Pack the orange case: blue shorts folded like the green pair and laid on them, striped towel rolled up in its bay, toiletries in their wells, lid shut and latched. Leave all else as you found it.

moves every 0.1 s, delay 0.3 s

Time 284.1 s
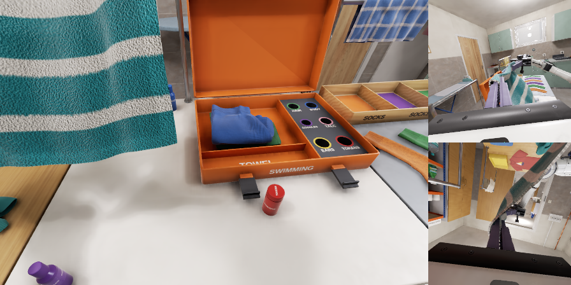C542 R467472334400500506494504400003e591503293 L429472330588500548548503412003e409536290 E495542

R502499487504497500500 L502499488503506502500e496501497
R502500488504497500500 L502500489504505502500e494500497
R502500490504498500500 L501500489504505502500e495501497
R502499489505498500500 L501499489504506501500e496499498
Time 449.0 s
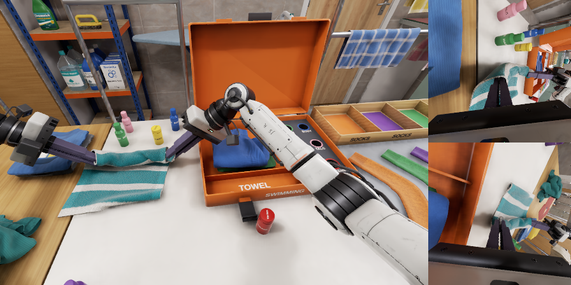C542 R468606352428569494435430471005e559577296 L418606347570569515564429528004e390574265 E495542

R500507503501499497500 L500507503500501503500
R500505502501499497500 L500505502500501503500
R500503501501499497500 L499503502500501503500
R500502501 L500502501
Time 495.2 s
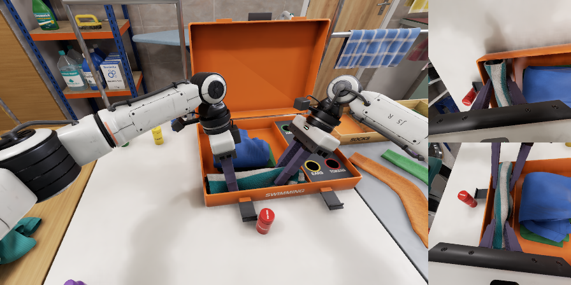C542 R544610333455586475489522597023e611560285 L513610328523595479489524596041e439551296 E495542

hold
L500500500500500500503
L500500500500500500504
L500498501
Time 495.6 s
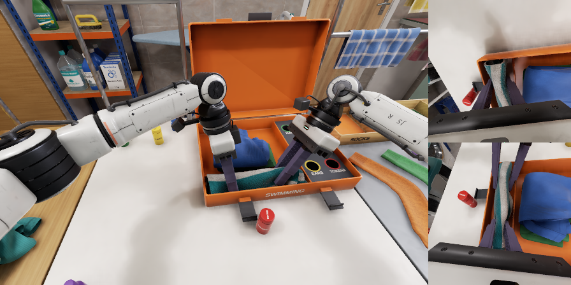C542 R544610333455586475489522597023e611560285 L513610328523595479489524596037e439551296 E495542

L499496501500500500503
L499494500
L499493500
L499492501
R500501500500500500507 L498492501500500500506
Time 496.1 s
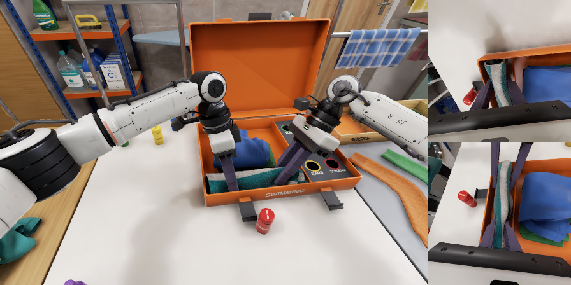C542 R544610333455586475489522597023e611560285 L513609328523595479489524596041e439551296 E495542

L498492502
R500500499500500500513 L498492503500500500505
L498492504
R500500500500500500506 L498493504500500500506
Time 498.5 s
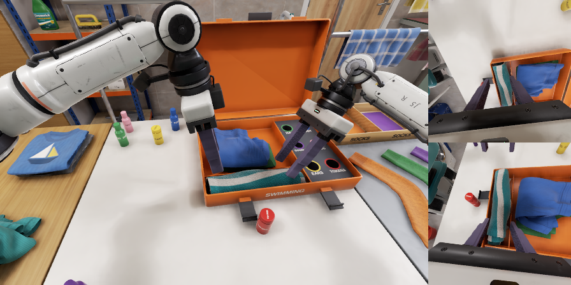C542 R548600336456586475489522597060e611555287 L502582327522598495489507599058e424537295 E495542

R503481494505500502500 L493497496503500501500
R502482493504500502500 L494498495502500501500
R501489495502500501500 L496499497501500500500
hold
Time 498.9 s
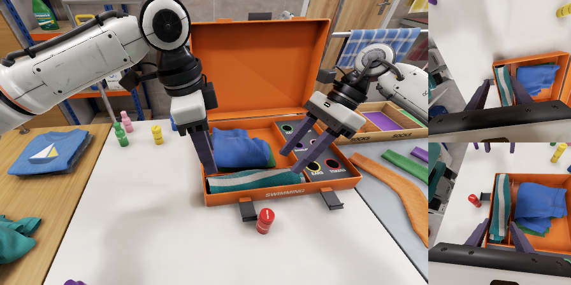C542 R549593335453586481489515598060e615554283 L498580324521598500488502599058e419537294 E495542

R500500501500500501500
hold
hold
R499499486501501501500 L488496495501500500497
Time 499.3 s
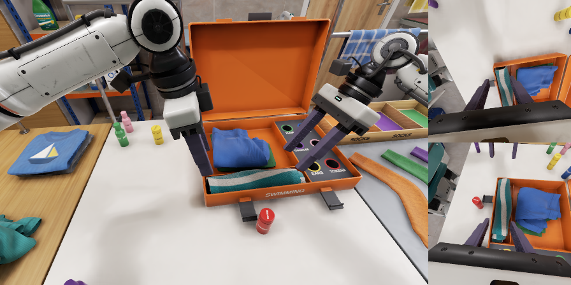C542 R550588333452586485489511599060e618552281 L497579323521598502488500599058e417536293 E495542

R497497473502501503497 L476492491502500500494
R495496470503501505500 L472490488
R494498472502501505500 L473491489501500499491
R492499475502501505500 L472492490502500499500e472496485
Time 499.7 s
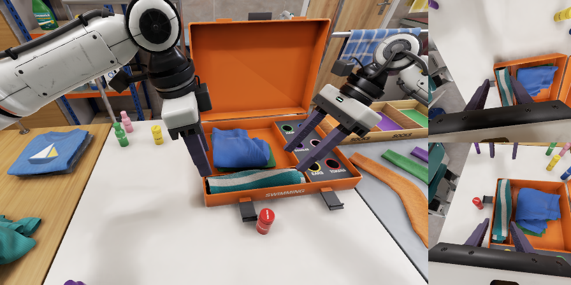C542 R549588330450586486489510599060e620552278 L494578322521598503489500599058e415536292 E495542

R491500477502501505496e514494477 L471492489502500500497
R490502478501501504500 L471492489
R489506480501500502500 L472493489501501500497
R486511482501500502500 L471494490
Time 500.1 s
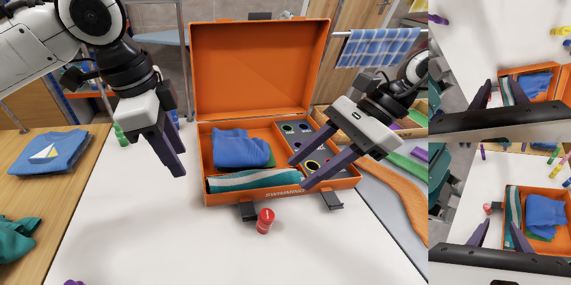C542 R547586318445583491491504599057e628551267 L482574317522597506488496599049e402535286 E495542

R484515484501500502497 L470494490501500500497
R483519485501500502500 L470495489502500500500
R483520487501500502500 L470495490502500500500
R489512492 L470495490
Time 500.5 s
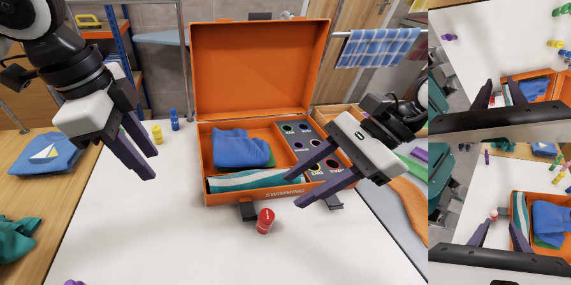C542 R542589310441581494492502600055e632550260 L471571313523597509489494599043e391535278 E495542

R496503497500500501500 L470496490501500500497
R500500500 L469496489
L469496489
L469496490500500500500
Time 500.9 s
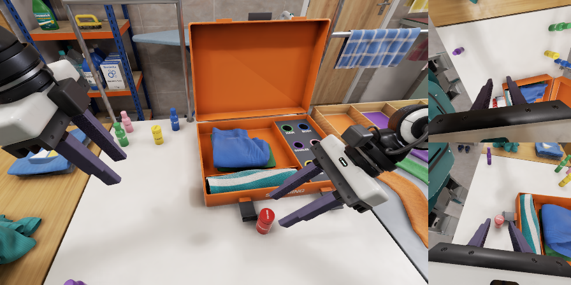C542 R535597304439579495492500600052e633551258 L457569308523597511489491599040e381536267 E495542

L468496491501500500497
L468497490
L468497490501500500500
L467497490
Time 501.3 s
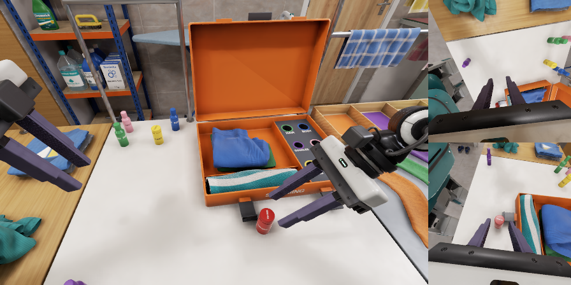C542 R535597303438579495492500600052e633551258 L442567303524596513489490599037e372537255 E495542

L467497490501500500497
L467497490
L466498490
L466499491
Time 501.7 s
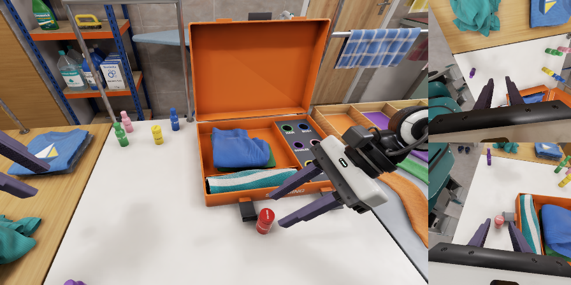C542 R535597303438579495492500600052e633551258 L427565298524596515489488599034e367537240 E495542

L469499491501500500500
L481499494
hold
hold
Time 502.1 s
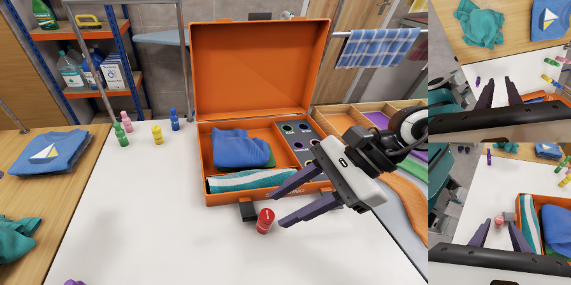C542 R535597303438579495492500600052e633551258 L412564294525596515489487599031e364536226 E495542

hold
R495507500500500500497
R490513499
R489515499
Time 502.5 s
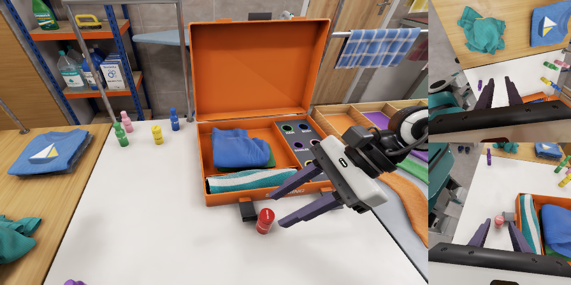C542 R535597303439579495492500600052e633551258 L407564292525596516489486598031e364536221 E495542

R490513499500501500496
R492511500500501500497
R494509500500500500497
R496506500
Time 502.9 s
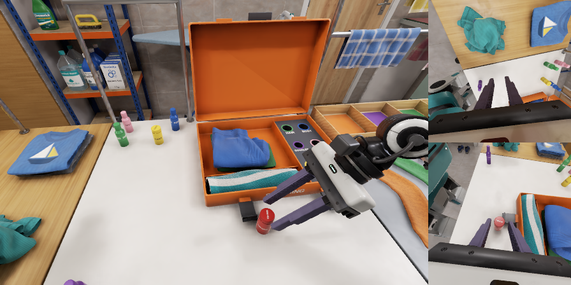C542 R531601303439579495492500600049e631554260 L407564292524596516489486598031e364536222 E495542

R497503500
hold
R500501500
R500501500500500500496
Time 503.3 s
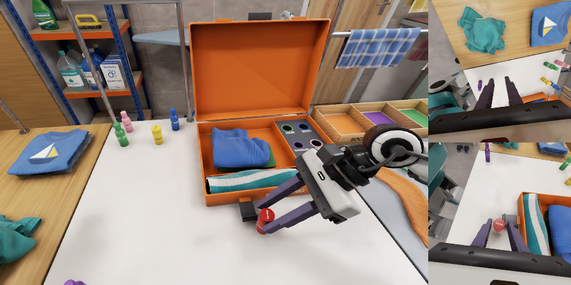C542 R528605303439579495492500600044e630556262 L407564293524596516489486598031e364536222 E495542

hold
R500500500500500500496
hold
R500500500500500500496
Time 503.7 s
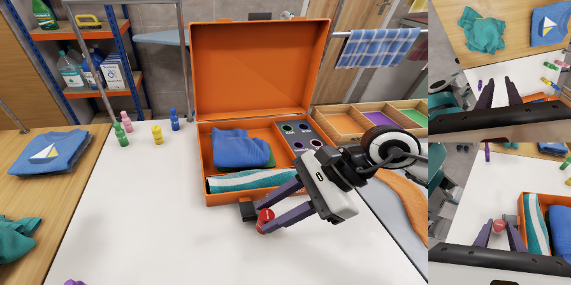C542 R528606303439579495492500600040e630557262 L407564293524596516489486598031e364536222 E495542

hold
R500500500500500500496
hold
R500500500500500500496
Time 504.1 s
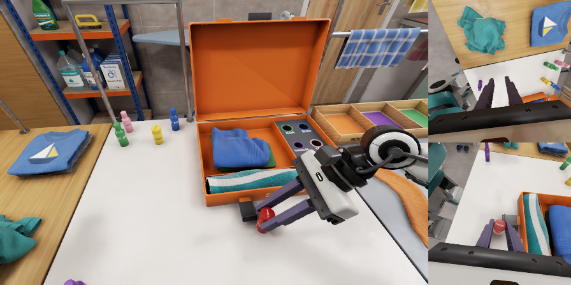C542 R528606303439579495492500600032e630557262 L407564293524596516489486598031e364536222 E495542

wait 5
R500495500
R501490500
R501488500
R501487500
R502486500
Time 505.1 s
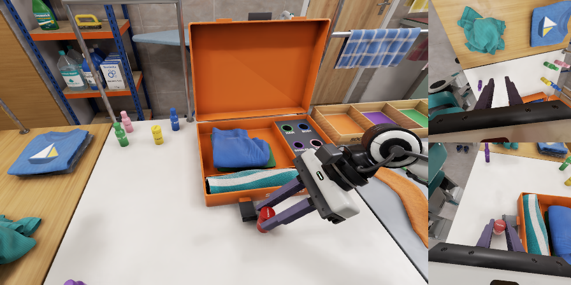C542 R528605303439579495492500600031e630557262 L407564293524596516489486598031e364536222 E495542

R503485500
R505483503
R509480505
R515478508
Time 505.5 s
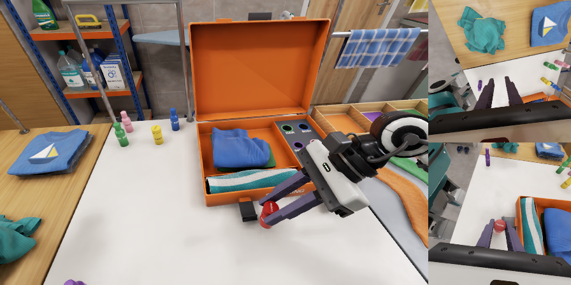C542 R529598303439579495492500600031e630555262 L407564293524596516489486598031e364536222 E495542

R519478511
R520482513
R521488514
R522494516500501500500
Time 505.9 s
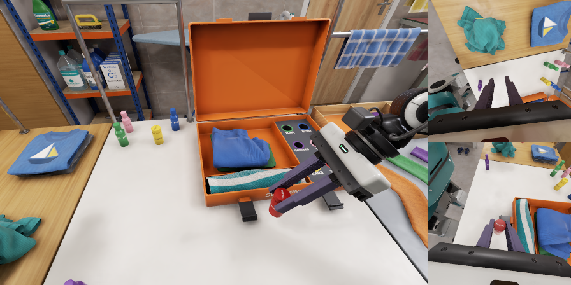C542 R534589306439579495492500600031e631552261 L407564293525596516489486598031e364536222 E495542

R523497517
R524499519500502500500
R525500522
R526500523500502499500
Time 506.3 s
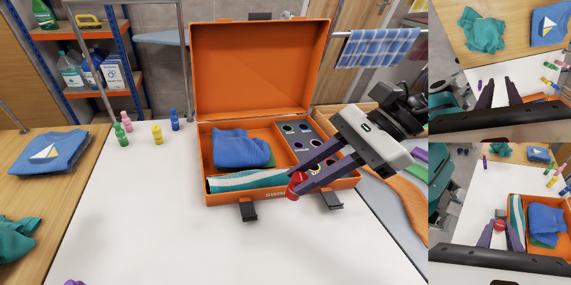C542 R544584313438578495493500600031e632549260 L407564293525596516489486598031e364536222 E495542

R525499523500502499500
R525499523500502500500
R524500523500502500500e497498507
R521500521500502499500
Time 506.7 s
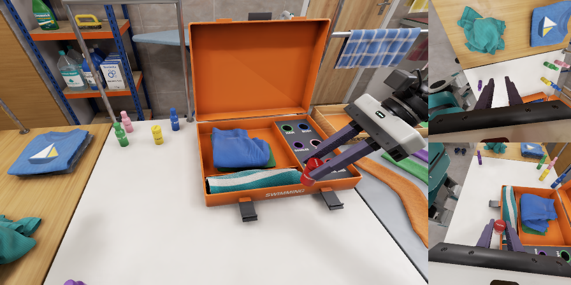C542 R555584322438579497496501600031e632549260 L407564293524596516489486598031e364536222 E495542

R519500519501502499500
R517502517501502500500
R516503515500503500500
R514504514
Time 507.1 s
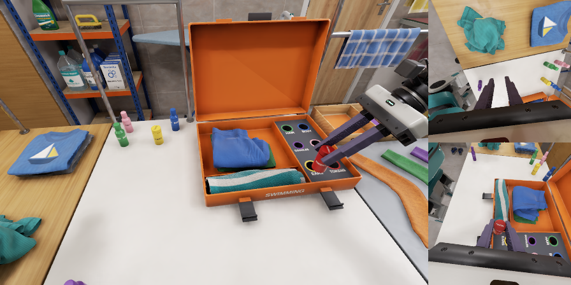C542 R565584332438578498498501600031e630549264 L407564293524596516489486598031e364536222 E495542

R512506514500502499500
R512509513500503499500
R511510512501503500500
R510511511
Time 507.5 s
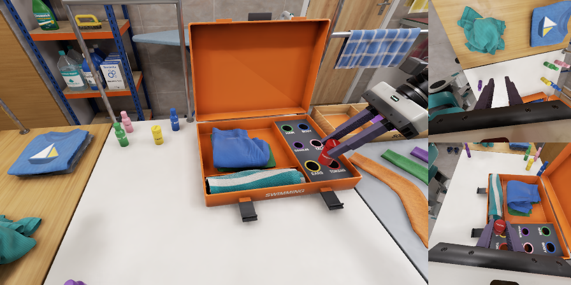C542 R571585338438578500501501600031e629550267 L407564293524596516489486598031e364536222 E495542

R508510509500502500500
R504506505
R501502502
hold
